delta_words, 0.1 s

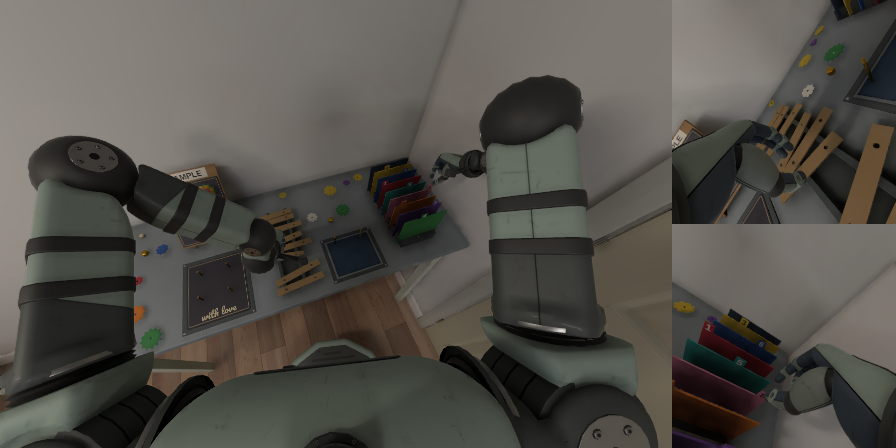R 292 511 485, -22 98 4, -9 -6 99, 5, tips 13 26 105, 13 52 106, 5 37 63, -8 34 56. L -160 614 297, -1 100 0, 15 0 -99, 28, tips 13 -19 104, 20 -60 105, 6 -59 105, -9 -34 56. Base. Head -6 57. Camera 685, 0 84 54, 100 0 0

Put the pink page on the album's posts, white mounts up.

R right 1 down 3t500500500i500500500m500500501r499500500 L right 0 open 1t500500500i500500500m499501500r500500500
